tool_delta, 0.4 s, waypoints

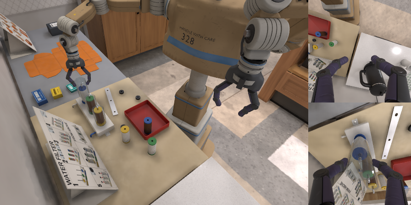R -380 712 813, 8 97 -25, 96 -1 29, 52, tips 0 -34 146, 0 34 146. L 248 425 394, 0 100 0, 83 0 -56, 54, tips 0 35 146, 0 -35 147. Base. Camera 888, 3 72 69, 100 -4 0

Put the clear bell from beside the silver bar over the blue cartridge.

R506500520501500500485t500523493i500466489 L500500500500500500501t500500500i500500500 B500500500
